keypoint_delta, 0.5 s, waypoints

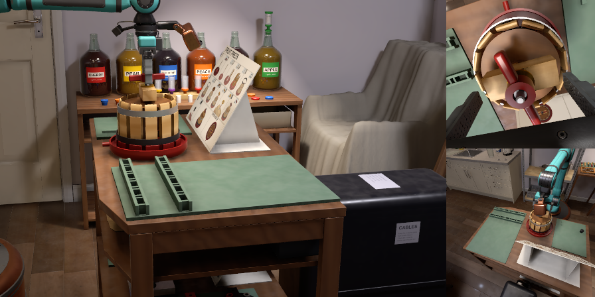R -219 365 1870, 0 100 0, -18 0 98, 110. Camera 594, 0 30 95, 100 -1 0

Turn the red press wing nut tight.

R448493554500500501500500501
